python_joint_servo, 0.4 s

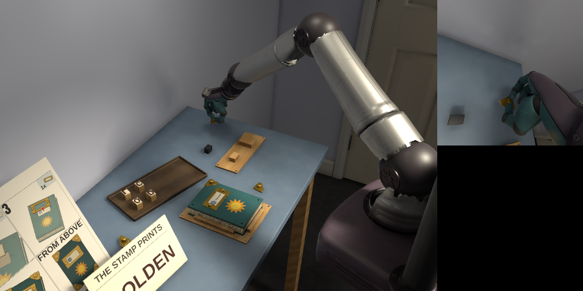R joints 14 62 5 66 -4 15 -2, 750 -121 61, 0 0 -100, 99 -14 0, 2, tips 18 34 106, 19 58 108, 7 44 67, -10 40 59, -21 40 54. Torso joints 708. Base. Camera -198 748 887, 59 -55 -58, -68 -73 0
arm.servo_j([0.251, 1.091, 0.083, 1.145, -0.070, 0.264, -0.034])
arm.gripper.move(0.002)
arm.move_thumb(0.018, 0.034, 0.106)
arm.move_index(0.019, 0.058, 0.108)
arm.move_middle(0.007, 0.044, 0.067)
arm.move_ring(-0.010, 0.040, 0.059)
arm.move_little(-0.021, 0.040, 0.054)
torso.move(0.708)
base.move(0.000, 0.000, 0.000)

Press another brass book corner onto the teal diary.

arm.servo_j([0.329, 0.922, 0.329, 1.476, -0.156, 0.217, -0.285])
arm.gripper.move(0.000)
arm.move_thumb(0.018, 0.035, 0.105)
arm.move_index(0.019, 0.053, 0.105)
arm.move_middle(0.007, 0.044, 0.066)
arm.move_ring(-0.010, 0.042, 0.058)
arm.move_little(-0.021, 0.040, 0.053)
